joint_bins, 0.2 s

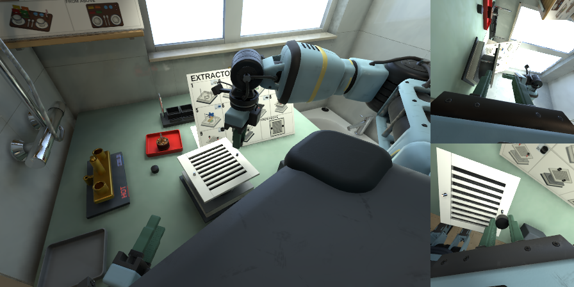R joints 100 74 -88 119 -89 92 -158, 375 -368 173, 0 0 -100, 38 -92 0, 26. L joints 1 12 -41 127 -149 23 -116, 319 -69 126, 58 -81 1, -1 1 100, 45. Torso joints 507. Base. Head -39 43. Camera 92 -52 556, 57 -46 -69, -63 -78 0

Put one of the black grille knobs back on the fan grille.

123 128 126 129 123 122 129 1 128 128 128 128 128 128 128 103 128 128 128 128 128 128
